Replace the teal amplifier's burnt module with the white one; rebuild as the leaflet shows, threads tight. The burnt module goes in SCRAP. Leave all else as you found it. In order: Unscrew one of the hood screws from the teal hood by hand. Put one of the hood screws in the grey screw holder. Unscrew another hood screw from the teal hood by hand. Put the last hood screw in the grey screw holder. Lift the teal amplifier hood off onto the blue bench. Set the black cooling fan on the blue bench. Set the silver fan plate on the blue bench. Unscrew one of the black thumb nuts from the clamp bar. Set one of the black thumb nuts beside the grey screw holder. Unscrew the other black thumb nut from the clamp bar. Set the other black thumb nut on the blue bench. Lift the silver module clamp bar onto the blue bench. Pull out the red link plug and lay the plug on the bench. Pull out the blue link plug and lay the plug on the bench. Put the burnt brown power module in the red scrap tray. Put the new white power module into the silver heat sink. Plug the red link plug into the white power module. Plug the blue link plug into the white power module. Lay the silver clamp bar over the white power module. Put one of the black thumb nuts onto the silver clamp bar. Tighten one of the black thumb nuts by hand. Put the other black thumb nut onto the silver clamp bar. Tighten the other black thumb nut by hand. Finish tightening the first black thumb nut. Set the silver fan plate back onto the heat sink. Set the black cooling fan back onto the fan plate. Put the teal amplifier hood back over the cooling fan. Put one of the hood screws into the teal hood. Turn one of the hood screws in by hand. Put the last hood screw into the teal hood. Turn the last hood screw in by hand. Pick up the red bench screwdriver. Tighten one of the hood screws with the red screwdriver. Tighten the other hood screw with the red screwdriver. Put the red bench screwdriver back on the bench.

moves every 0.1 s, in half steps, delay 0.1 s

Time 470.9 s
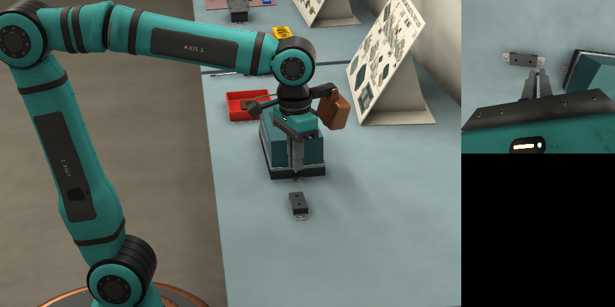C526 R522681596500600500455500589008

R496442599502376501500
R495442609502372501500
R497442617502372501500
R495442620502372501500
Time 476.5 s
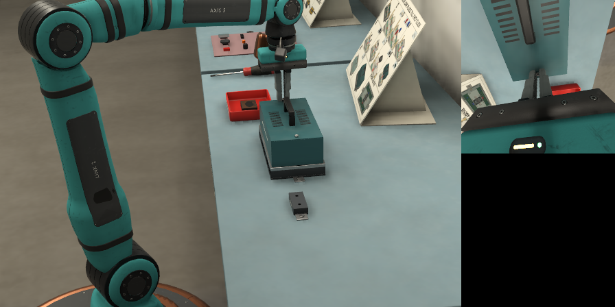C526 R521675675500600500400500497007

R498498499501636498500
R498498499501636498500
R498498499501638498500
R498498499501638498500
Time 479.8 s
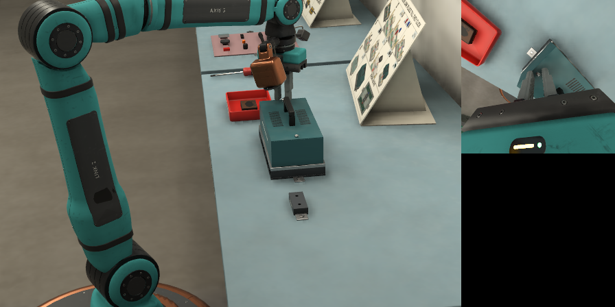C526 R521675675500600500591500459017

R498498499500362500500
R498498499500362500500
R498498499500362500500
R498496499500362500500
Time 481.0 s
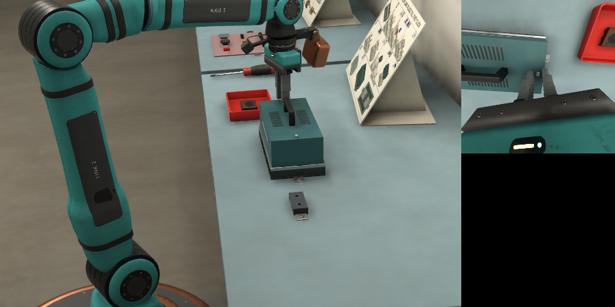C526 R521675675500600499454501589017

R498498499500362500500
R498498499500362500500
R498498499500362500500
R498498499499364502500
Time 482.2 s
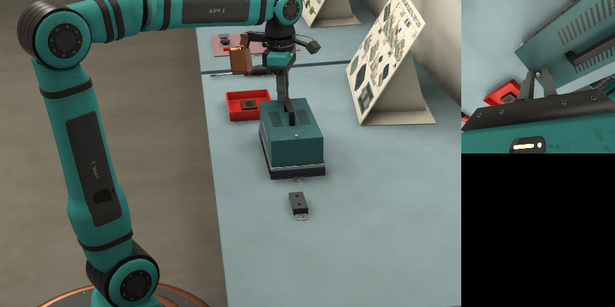C526 R521675675501600500482500402017

R498498499497408501500
R498498499500454500500
hold
hold
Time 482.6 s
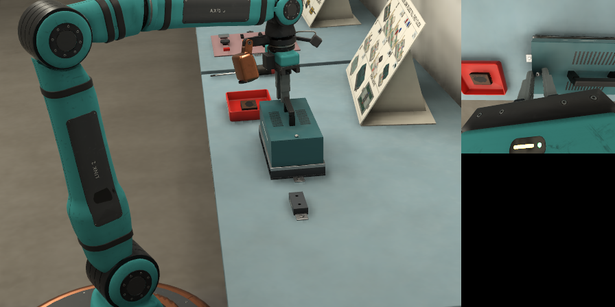C526 R521675675500600500532500405017

R498498499500500500500
R498498499500500500483
hold
hold
hold
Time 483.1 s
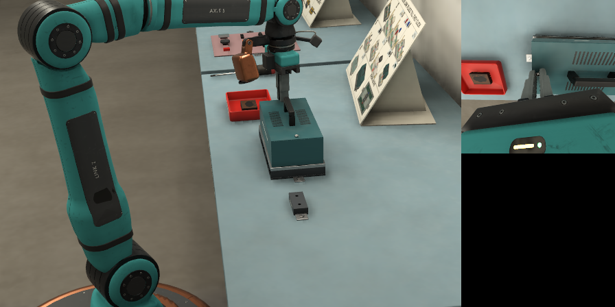C526 R521675675500600500532500405008

R498498499500524500500
R498498499500568500500
R498498499500610500500
R498498499500632500500
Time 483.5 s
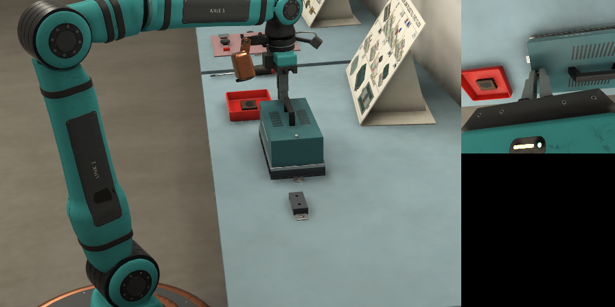C526 R521675675500600500510500401007

R498498499501636498500
R498498499503638499500
R498498499503638499500
R498498499503638499500
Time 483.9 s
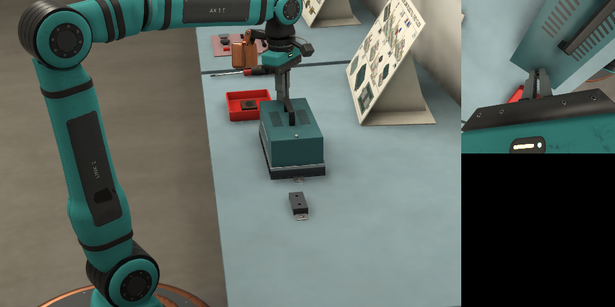C526 R521675675500600499434500424007

R498498499501636498500
R498498499501636498500
R498498499501638498500
R498498499501638498500
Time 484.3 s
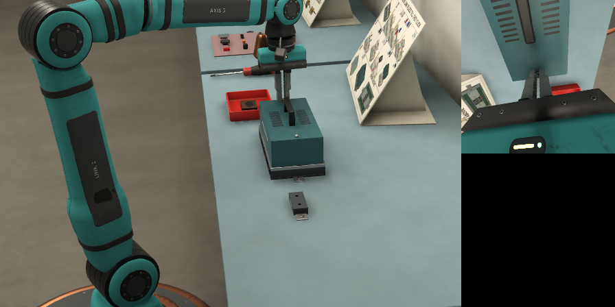C526 R521675675500600499400500497007

R498498499501638498500
R498498499501638498500
R498498499501638498500
R498498499501638498500
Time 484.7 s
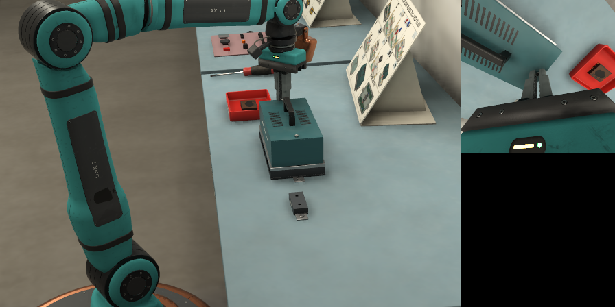C526 R521675675500600500430500571007

R498498499501636498500
R498498499501636498500
R498498499501636498500
R498498499500638500500
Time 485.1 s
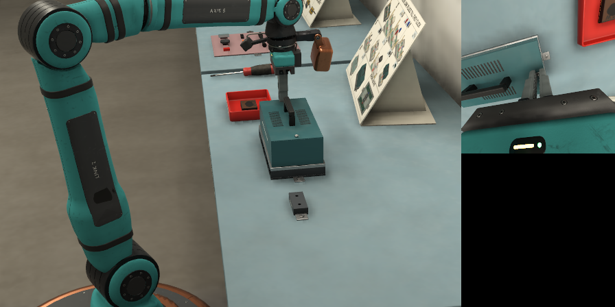C526 R521676675500600500505500600007

R498498499500638500500
R498498499500638500500
R498498499500638500500
R498498499500638500500
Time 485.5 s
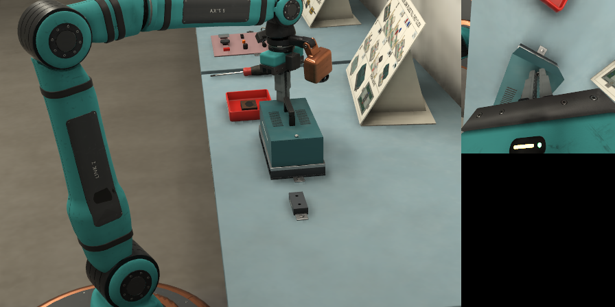C526 R521676675500600500577500564007

R498498499500638500500
R498498499500636500500
R498498499500636500500
R498498499501638498500
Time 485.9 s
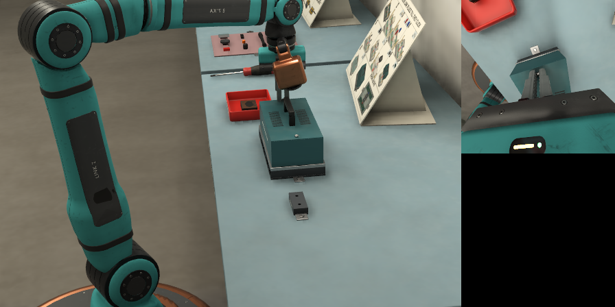C526 R521676675500600500599500487007

R498498499501614498500
R498498499500570500500
hold
hold
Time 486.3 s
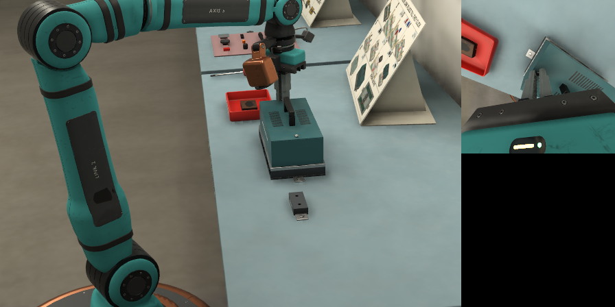C526 R521676675501600499574499433007

hold
R498498499503500499510
hold
hold
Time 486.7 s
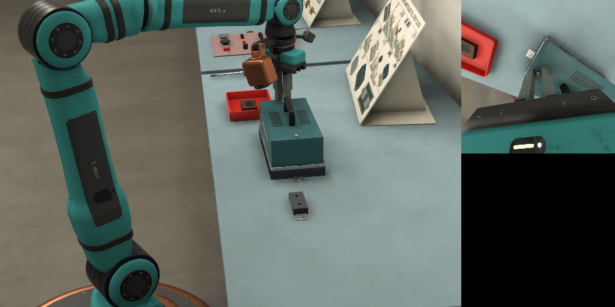C526 R521676675500600500574500432017

hold
R500498500500492500500
R500498500498454499500
R498498499498410499500
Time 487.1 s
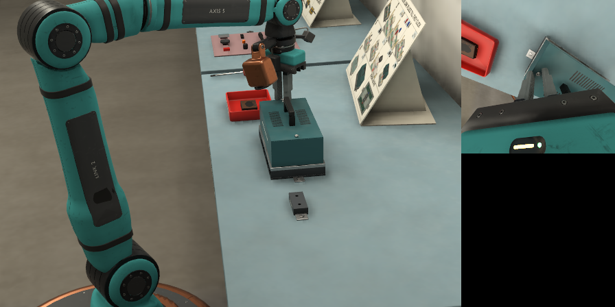C526 R521676675501600500575500434017

R498498499498376499500
R498496499499364502500
R498498499499362502500
R498498499500362500500
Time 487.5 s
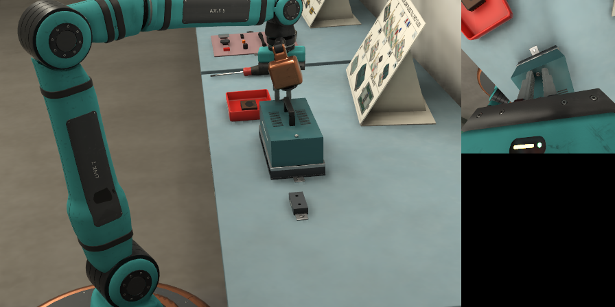C526 R521675675500600500600500498017

R497498497500362500500
R497496497500362500500
R498498499500362500500
R500498500500362500500
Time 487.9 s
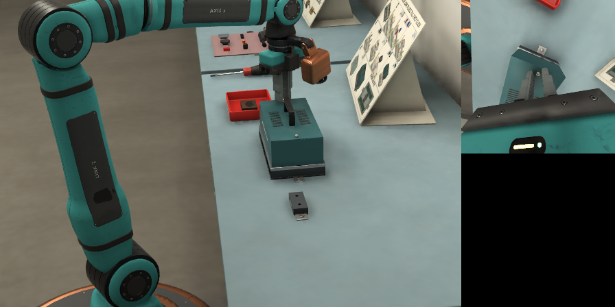C526 R521675675500600500569500573017

R498498499500364500500
R498498499500364500500
R498498499500364500500
R498498499500362500500
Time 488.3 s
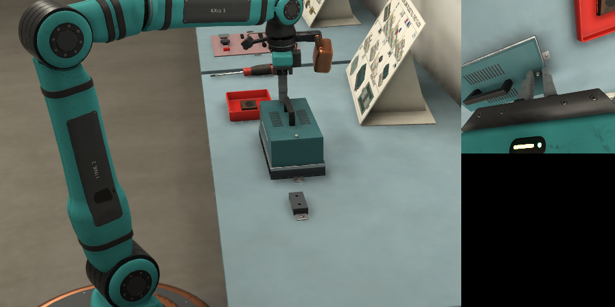C526 R521676675500600499494501600017

R499498497500362500500
R499498497500362500500
R499498497500362500500
R498498499500362500500
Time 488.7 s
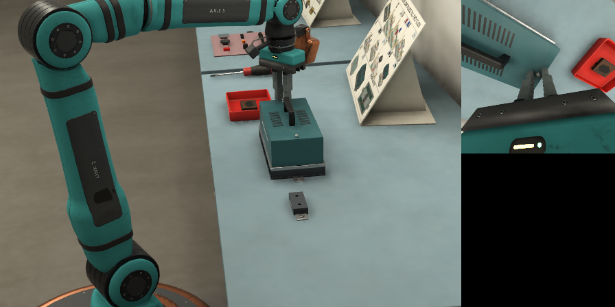C526 R521676675501600499422501563017

R498498499499362502500
R498498499499364502500
R500498500499364502500
R498498499499362502500
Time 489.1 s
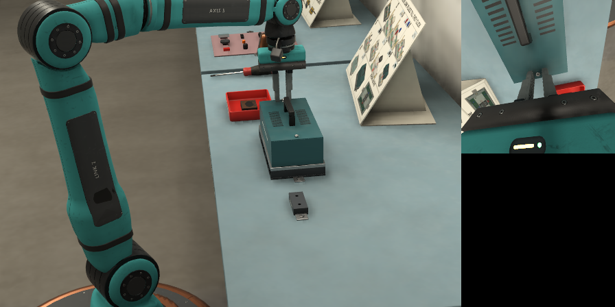C526 R521676675501600499401501486017

R498498499499362502500
R498498499499362502500
R498498499500364500500
R498498499500362500500
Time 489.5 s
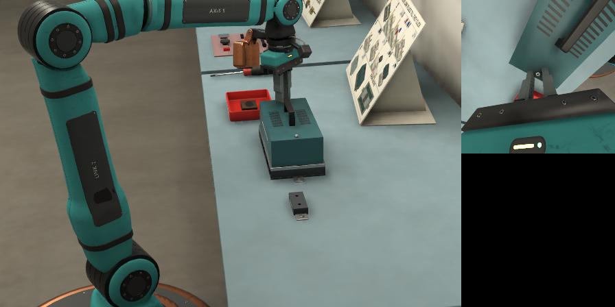C526 R521676675500600500444500417017

R498498499500362500500
R498498499499370502500
R500498500497408501500
hold
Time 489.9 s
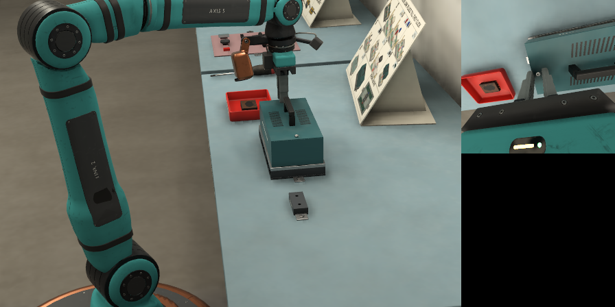C526 R521676675500600500520500402017

hold
hold
hold
R499498497500500500483
hold
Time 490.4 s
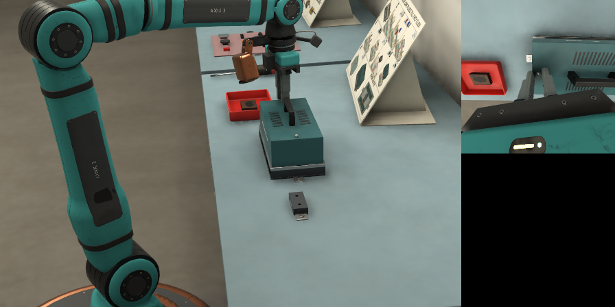C526 R521676675500600499532499405017

hold
hold
R498498499501526498500
R498498499501568498500
